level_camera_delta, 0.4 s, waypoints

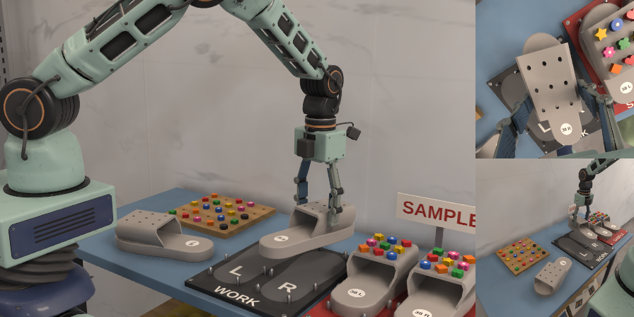R 168 403 1093, 0 100 -1, 60 0 -80, 81. Base. Camera 536, 0 25 97, 100 1 0

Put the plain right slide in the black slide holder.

R486511468500474500499 B500500500
